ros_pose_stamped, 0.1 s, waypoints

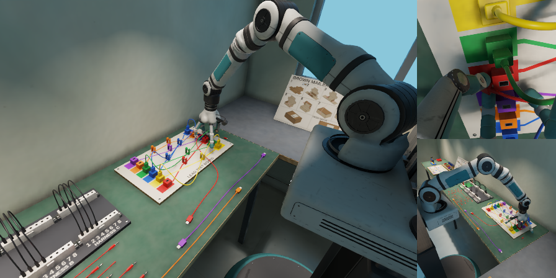R 613 -277 800, 1 0 -100, 93 35 0, 40, tips 0 -6 145, 111 -36 130, 34 46 146, -10 18 150, -111 -36 130. Base. Camera 162 532 1367, 41 -74 -54, -85 -52 7
pose: {position: {x: 0.6130, y: -0.2769, z: 0.7996}, orientation: {x: 0.568, y: 0.823, z: 0.000, w: 0.003}}
gripper: {position: 0.0397}
thumb: {thumb_x: 0.0000, thumb_y: -0.0060, thumb_z: 0.1451}
index: {index_x: 0.1106, index_y: -0.0357, index_z: 0.1299}
middle: {middle_x: 0.0337, middle_y: 0.0463, middle_z: 0.1465}
ring: {ring_x: -0.0095, ring_y: 0.0180, ring_z: 0.1501}
little: {little_x: -0.1105, little_y: -0.0359, little_z: 0.1300}
base: {forward: 0.0000, left: 0.0000, turn_left: 0.000}

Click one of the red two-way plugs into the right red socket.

pose: {position: {x: 0.6062, y: -0.2737, z: 0.8203}, orientation: {x: 0.571, y: 0.821, z: 0.001, w: 0.001}}
gripper: {position: 0.0250}
thumb: {thumb_x: 0.0000, thumb_y: 0.0068, thumb_z: 0.1371}
index: {index_x: 0.1126, index_y: -0.0366, index_z: 0.1289}
middle: {middle_x: 0.0337, middle_y: 0.0464, middle_z: 0.1464}
ring: {ring_x: 0.0002, ring_y: -0.0010, ring_z: 0.1395}
little: {little_x: -0.1115, little_y: -0.0363, little_z: 0.1290}
base: {forward: -0.0001, left: 0.0003, turn_left: 0.000}
